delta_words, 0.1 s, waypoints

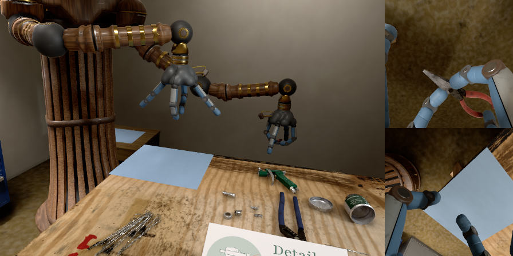R -37 258 1005, 1 100 4, -25 5 -97, 45, tips 0 -33 178, 145 0 159, 0 32 179, -145 0 159. L 447 464 1279, 0 100 0, -81 0 59, 12, tips 0 15 161, 115 0 177, 0 -16 161, -116 0 176. Camera 1269, 2 30 95, 100 -5 0

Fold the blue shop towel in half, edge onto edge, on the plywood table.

R down 22 near 1 close 1t500500500i502500499m500500500r498500499 L down 22 tipaway 0 close 12t500489492i500500500m500518487r500500500
